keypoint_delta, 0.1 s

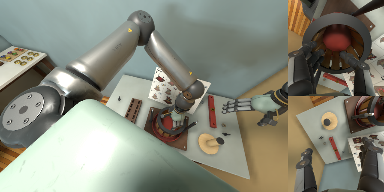R 465 432 164, -1 100 0, -85 -1 52, 126, tips 0 -75 145, 23 74 147, 0 74 147, -23 74 147. L 180 599 202, 1 100 -2, -23 2 97, 43, tips 0 19 144, 23 -58 148, 0 -41 150, -23 -41 150. Base. Camera 802, 0 85 53, 100 0 0

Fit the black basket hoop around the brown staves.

R500500501499499500499500500i500500500m500500500r500500500 L497508498498496517500502504t500522500i500521498m500502496r500502496 B500500500
